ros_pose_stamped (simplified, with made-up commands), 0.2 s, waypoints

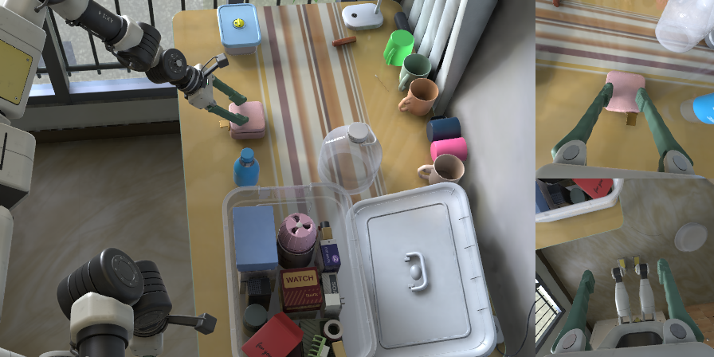R 430 1 310, 0 0 -100, 0 -100 0, 124. L 610 673 66, 69 2 -72, 3 -100 0, 46. Camera 532 -353 1475, 8 50 -86, 100 -6 6
right_pose: {position: {x: 0.4299, y: 0.0012, z: 0.3100}, orientation: {x: 1.000, y: 0.000, z: 0.000, w: 0.000}}
right_gripper: {position: 0.1240}
left_pose: {position: {x: 0.6102, y: 0.6727, z: 0.0661}, orientation: {x: -0.927, y: -0.014, z: -0.375, w: 0.005}}
left_gripper: {position: 0.0463}

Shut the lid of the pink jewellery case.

right_pose: {position: {x: 0.4288, y: 0.0012, z: 0.3105}, orientation: {x: 1.000, y: 0.000, z: 0.000, w: 0.000}}
left_pose: {position: {x: 0.6201, y: 0.6721, z: 0.0711}, orientation: {x: -0.927, y: -0.014, z: -0.374, w: 0.004}}
left_gripper: {position: 0.0858}
